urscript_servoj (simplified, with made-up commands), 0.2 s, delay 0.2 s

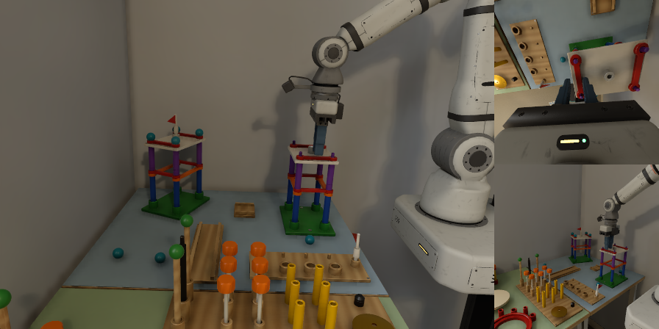R joints 0 -2 127 -1 54 4, 413 -1 220, 2 -1 -100, -5 -100 1, 23. Torso joints 404. Camera 585 856 433, 0 -96 -29, -100 -1 4
servoj([-0.0063, -0.0290, 2.2175, -0.0146, 0.9371, 0.0636])
rq_move(202)
set_torso([0.404])

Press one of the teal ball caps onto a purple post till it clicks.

servoj([-0.1724, -0.0639, 2.2533, -0.1627, 0.8684, 0.8118])
rq_move(170)
